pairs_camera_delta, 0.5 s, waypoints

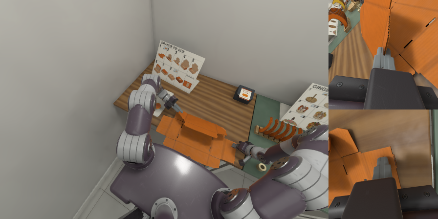R 462 239 821, -16 6 98, 80 59 9, 0. L 117 17 878, 72 70 -1, -63 66 41, 2. Base. Camera 840, 0 -54 -84

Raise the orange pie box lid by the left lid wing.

R: position x=+2 y=-1 z=+6 rotation rx=-0.1 ry=+0.0 rz=-0.1 | L: position x=+28 y=-37 z=+24 rotation rx=+0.8 ry=-3.9 rz=-0.4 grip=-2 | base forward=+0 left=+0 turn_left=+0.0
